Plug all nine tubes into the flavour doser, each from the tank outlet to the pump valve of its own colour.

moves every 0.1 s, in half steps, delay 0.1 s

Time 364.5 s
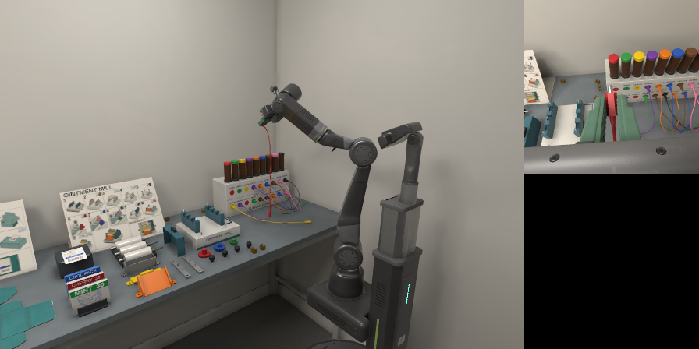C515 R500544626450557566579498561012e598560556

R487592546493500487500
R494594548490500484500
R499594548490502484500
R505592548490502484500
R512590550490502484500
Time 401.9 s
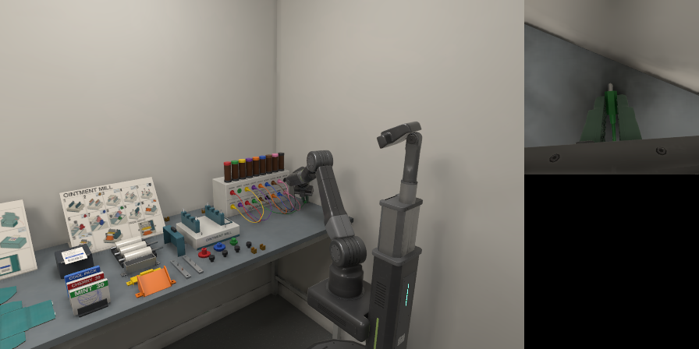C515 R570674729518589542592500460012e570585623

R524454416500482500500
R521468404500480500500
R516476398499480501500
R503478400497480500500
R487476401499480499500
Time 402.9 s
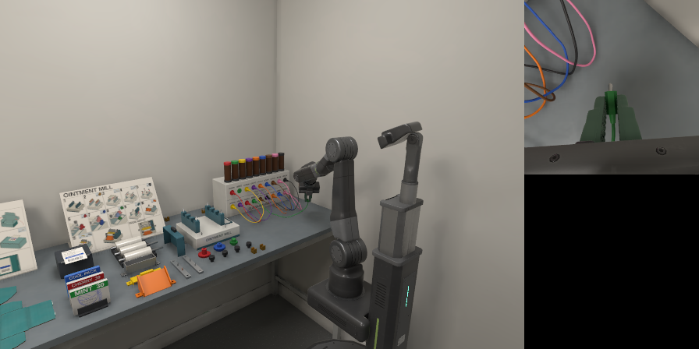C515 R562655679501589546600500499012e584561573

R423472432499480501500
R420470432499480501500
R419470434500480500500
R418472438500480500500
R413470445499478501500
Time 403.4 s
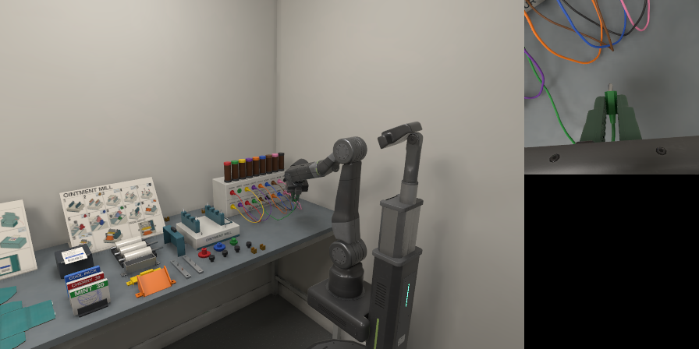C515 R543648662493589546599500516012e587560562

R407470459499478501500
R400474474499480501500
R395478496499480501500
R397480514500480500500
R399482531500480500500
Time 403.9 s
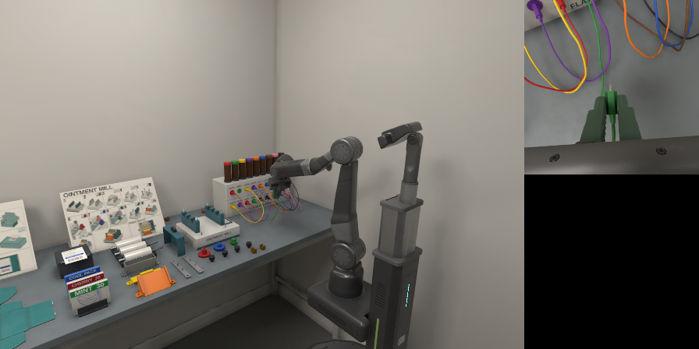C515 R516641655484589543594500535012e584560563

R405486542500480500500
R409492549501480501500
R411496552500478503500
R416504557500480503500
R424514560501482501500
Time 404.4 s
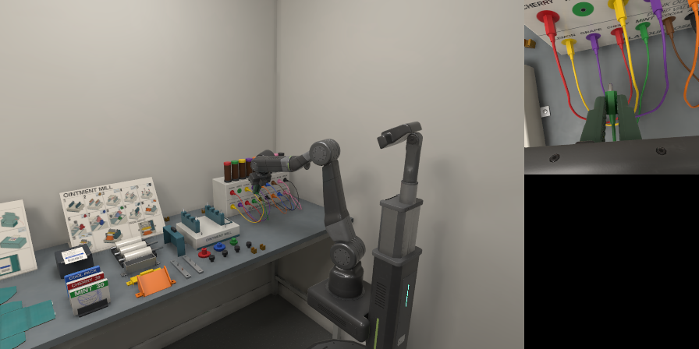C515 R490639667476589538585500553012e566565577

R438524554501484501500
R455526546501488501500
R478516527
R496504507
hold
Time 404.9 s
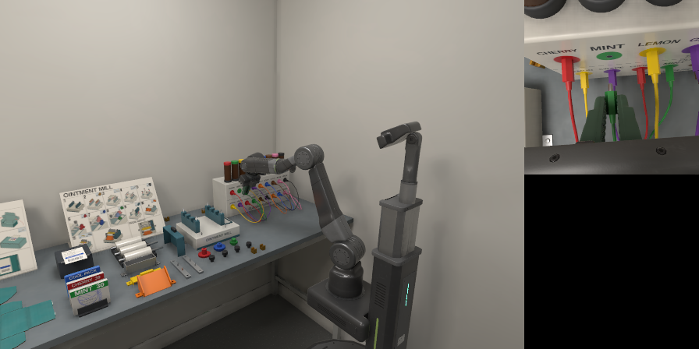C515 R477645679472589536579500562012e552572589

R501498499
R499498501
R491498514
R483498528499500499500
R480500531
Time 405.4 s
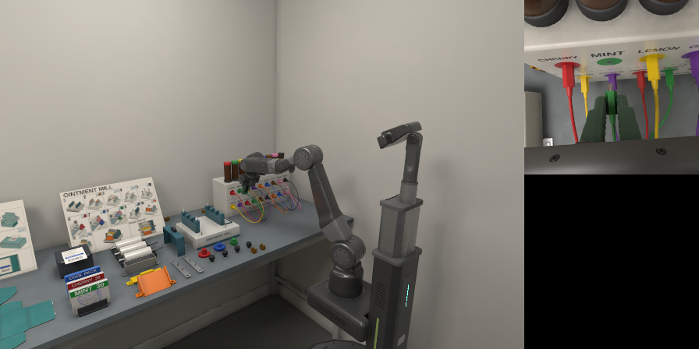C515 R475644681472589536579500562012e551573590

R484500524
R486496522
R484496524
R481498527
R477500531
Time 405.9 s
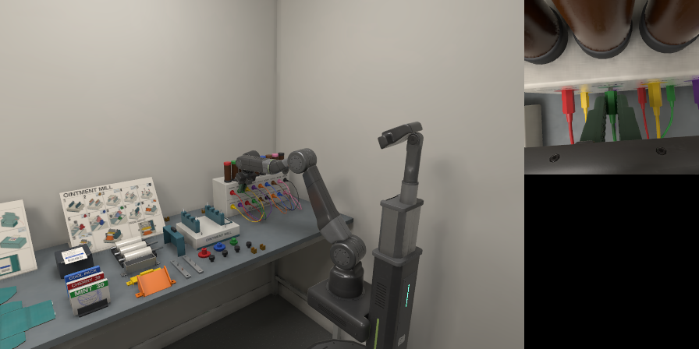C515 R471644687474590534579500562012e545578596

R478500529
R484500521
R493498510
R501498499506500506500
R504498496
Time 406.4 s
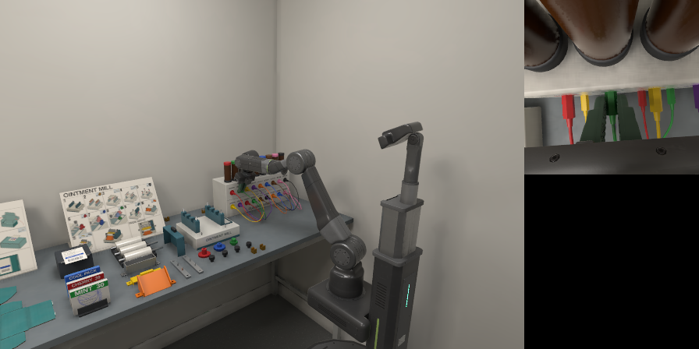C515 R471644688473590534579500562012e545579597

R504498496501500501500
hold
hold
hold
R503498497500500500512
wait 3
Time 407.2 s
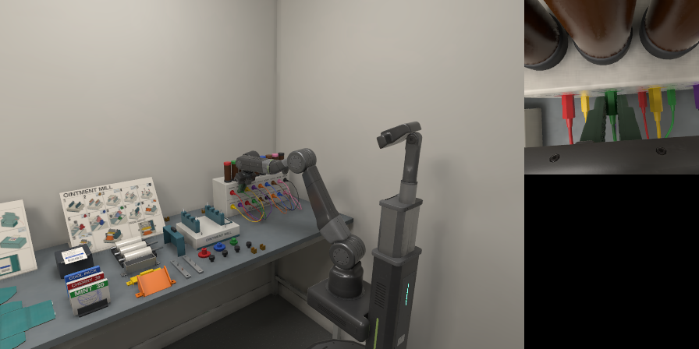C515 R471644688472589535579500562012e545578596

hold
hold
R503496497500500500525
R509478489
R517456480
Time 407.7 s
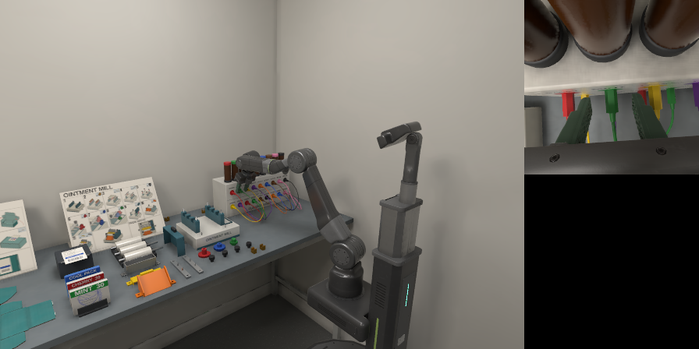C515 R471644687472590535579500562049e546578596

R536440474503500503500
R554436473506500503500
R575442483507500504500
R589454497506500506500
R597466509506500506500
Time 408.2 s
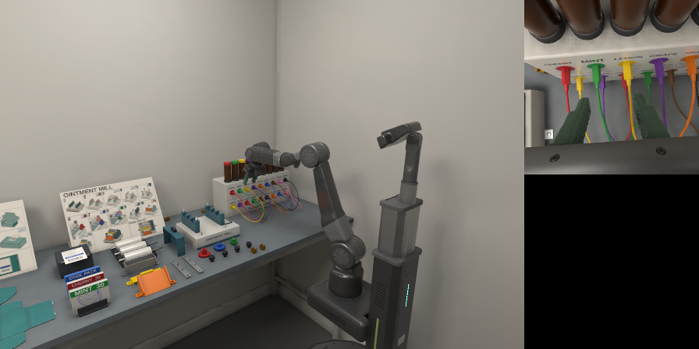C515 R485629682470587539579500562049e558570587

R597474514507500504500
R596480516507500504500
R593480516507500504500
R586482514507500504500
R571486512504500504500
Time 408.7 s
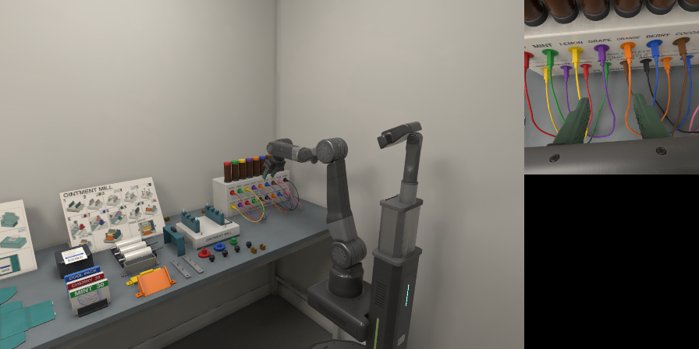C515 R511622686465583544578500562049e574564579

R540492506
hold
hold
hold
R501498499
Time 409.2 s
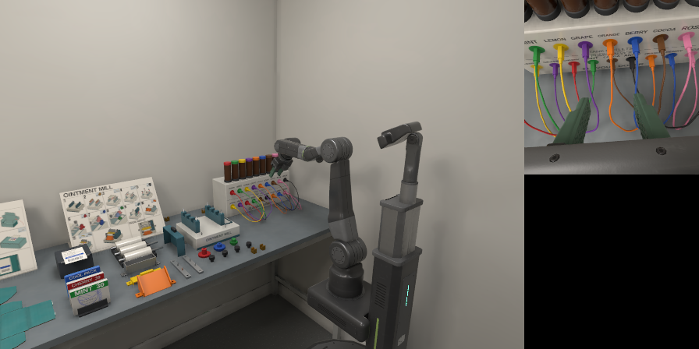C515 R519621687464582545578501562049e578562577

hold
R503498500
hold
R501500499
hold
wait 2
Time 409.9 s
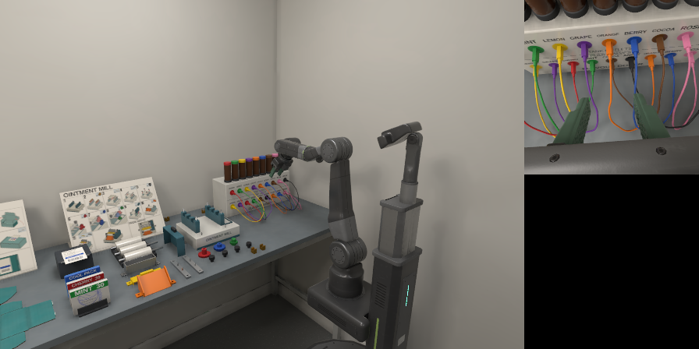C515 R519621687464582545578501562049e578562577

hold
hold
hold
hold
hold
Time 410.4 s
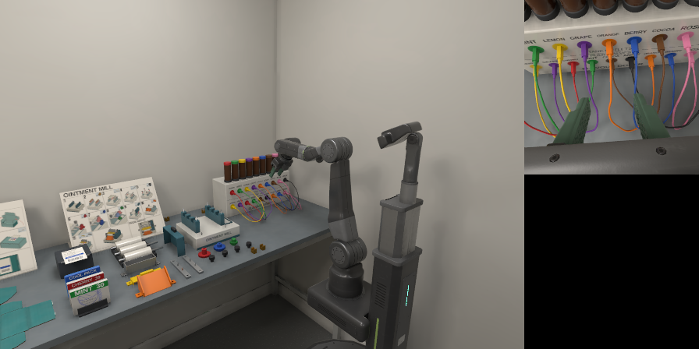C515 R519621687464582545578501562049e578562577

done
